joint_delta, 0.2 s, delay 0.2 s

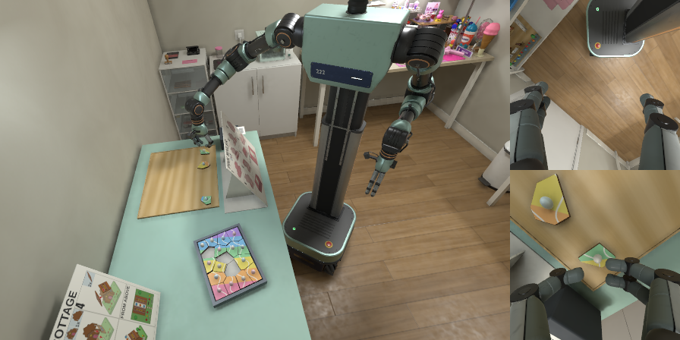R joints -21 61 76 67 -63 75, 299 -612 53, 0 0 -100, 2 -100 0, 27, tips 0 -23 129, 12 21 131, -12 21 130. L joints -46 7 135 7 -88 1, 169 243 86, 0 -3 -100, -100 7 0, 126, tips 0 75 145, 12 -74 147, -12 -74 147. Torso joints 869. Base. Camera 1086 247 930, -60 -41 -69, -52 85 -5

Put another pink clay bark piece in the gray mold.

R498502500502502499501t500500500i500500500m500500500 L497498502498502499500 B497500494
